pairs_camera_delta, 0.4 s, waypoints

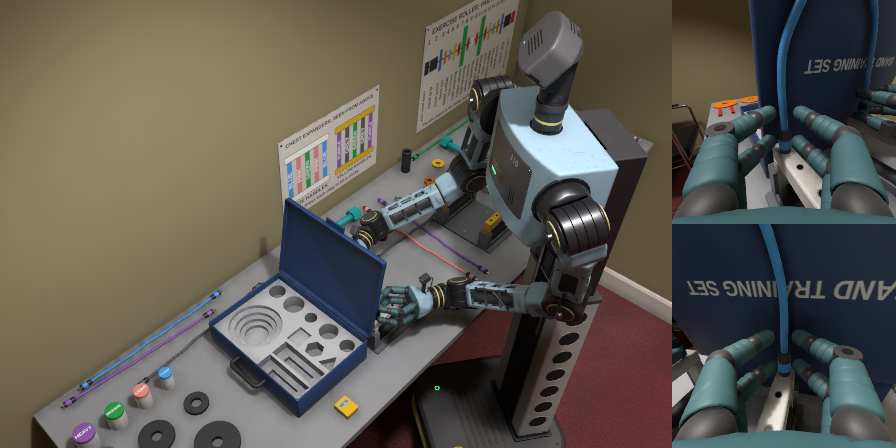R -6 141 1772, -53 61 -59, -85 -36 38, 17, tips 19 -17 131, 19 16 131, -19 17 131, -19 -17 131. L 113 216 1688, -95 17 -24, -30 -61 74, 17, tips 19 17 131, 19 -16 131, -19 -17 131, -19 17 131. Base. Camera 1447, 0 -73 -68

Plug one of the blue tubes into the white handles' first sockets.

R: position x=+11 y=-18 z=+10 rotation rx=+0.3 ry=+0.1 rz=-0.1 grip=+18 thumb thumb_x=+0 thumb_y=-9 thumb_z=+0 index index_x=+0 index_y=+11 index_z=+0 middle middle_x=+0 middle_y=+10 middle_z=+0 ring ring_x=+0 ring_y=-10 ring_z=+0 | L: position x=+21 y=-8 z=+2 rotation rx=+0.0 ry=+0.5 rz=+0.3 grip=+7 thumb thumb_x=+0 thumb_y=+3 thumb_z=+1 index index_x=+0 index_y=-4 index_z=+0 middle middle_x=+0 middle_y=-4 middle_z=+1 ring ring_x=+0 ring_y=+5 ring_z=+0 | base forward=+0 left=+0 turn_left=+0.0
